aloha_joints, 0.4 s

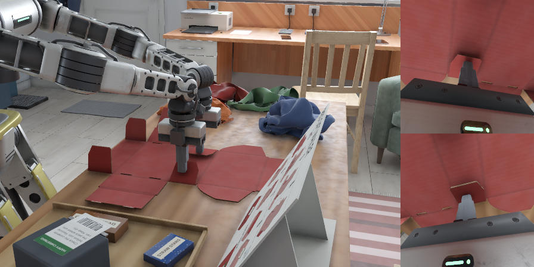R joints 79 18 -102 70 85 -72 -21, 513 -91 33, 0 0 -100, 96 -27 0, 0. L joints 70 6 -85 48 73 -79 -63, 554 60 23, 1 0 -100, -96 27 -1, 0. Torso joints 417. Base. Camera 579 -1168 534, -2 93 -35, 100 2 1
[1.229, 0.108, -1.486, 0.830, 1.283, -1.372, -1.105, 0.00, 1.381, 0.318, -1.781, 1.213, 1.489, -1.260, -0.366, 0.00, 0.417, 0.000, 0.000, 0.000]

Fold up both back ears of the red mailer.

[1.225, 0.104, -1.487, 0.824, 1.284, -1.368, -1.108, 0.00, 1.353, 0.290, -1.781, 1.167, 1.477, -1.240, -0.379, 0.00, 0.417, 0.000, 0.000, 0.000]
